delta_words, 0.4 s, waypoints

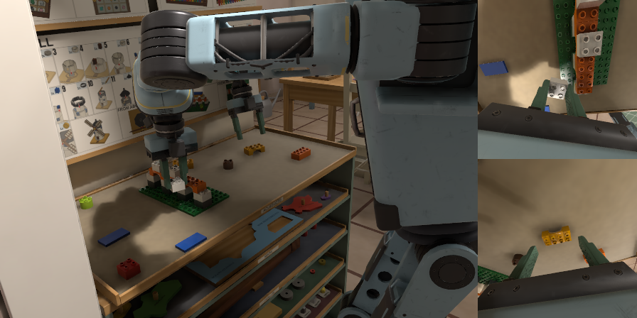R 21 430 1260, 18 94 -30, 86 0 51, 79. L -171 406 861, -1 100 0, 87 1 49, 31. Base. Camera 1305, -2 38 92, 100 5 0

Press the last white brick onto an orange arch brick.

R right 0 tipaway 1 L right 26 up 18 away 33 ccw 16 close 31
